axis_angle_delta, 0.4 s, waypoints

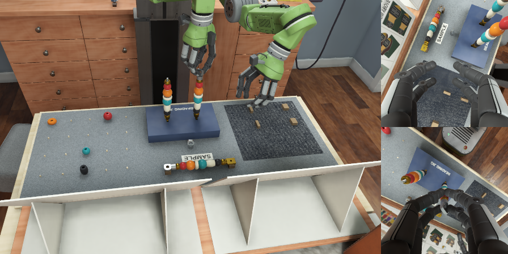R 502 41 236, 0 0 -100, -55 84 0, 0, tips 18 -6 146, 18 7 146, -18 11 146, -18 -11 146. L 592 188 179, 15 -40 -90, -94 -34 0, 31, tips 18 23 147, 18 -23 147, -18 -24 146, -18 24 147. Base. Camera 1249 -132 757, -69 16 -71, 16 99 6

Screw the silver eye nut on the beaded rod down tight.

right position: -0.2 1.6 -0.1; rotation: 0.00 0.00 -1.00 54.2; thumb: 0.0 0.3 -0.1; index: 0.0 -0.4 -0.2; middle: 0.0 -0.3 -0.1; ring: 0.0 0.3 -0.1
left position: 0.0 0.0 -0.1; rotation: -0.81 -0.51 -0.29 0.5; gripper: 3.1; thumb: 0.0 0.0 -0.1; index: 0.0 0.0 0.0; middle: 0.0 0.0 0.0; ring: 0.0 0.0 0.0
base: 0.1 -0.1 0.0
